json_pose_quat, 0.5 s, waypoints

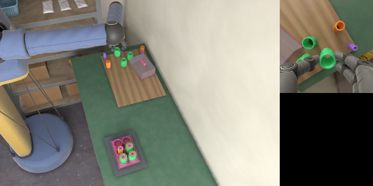R 784 55 987, 0 0 -100, -75 66 0, 33, tips 0 -27 176, 15 28 178, -15 29 178. Camera 335 -1280 2363, 26 53 -81, 92 -38 5
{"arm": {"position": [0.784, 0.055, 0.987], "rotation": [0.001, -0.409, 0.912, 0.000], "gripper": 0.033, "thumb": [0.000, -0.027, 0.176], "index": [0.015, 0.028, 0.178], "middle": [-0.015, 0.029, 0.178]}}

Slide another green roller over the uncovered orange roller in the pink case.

{"arm": {"position": [0.754, -0.037, 1.018], "rotation": [-0.001, -0.409, 0.913, 0.001], "gripper": 0.019, "thumb": [0.000, -0.006, 0.168], "index": [0.015, 0.011, 0.173], "middle": [-0.015, 0.012, 0.173]}}
